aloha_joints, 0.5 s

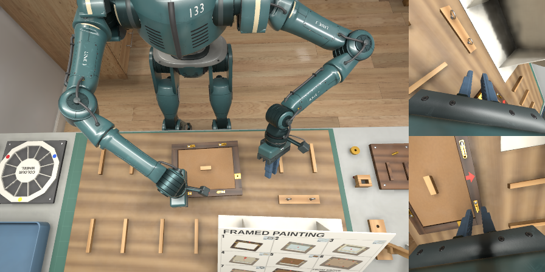R joints 87 5 -112 62 -80 67 -38, 530 -3 65, -1 5 -100, 100 7 0, 20. L joints 43 69 -64 123 34 -62 -74, 468 289 104, 61 -1 -79, 55 -72 43, 20. Torso joints 427. Base. Camera 642 111 923, -35 -5 -94, -1 100 -5
[0.749, 1.206, -1.113, 2.151, 0.600, -1.078, -1.296, 0.18, 1.520, 0.088, -1.950, 1.090, -1.395, 1.167, -0.666, 0.18, 0.427, 0.000, 0.000, 0.000]

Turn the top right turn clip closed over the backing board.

[0.749, 1.206, -1.113, 2.151, 0.601, -1.077, -1.296, 0.18, 1.524, 0.055, -1.971, 1.065, -1.408, 1.196, -0.635, 0.18, 0.427, 0.000, 0.000, 0.000]
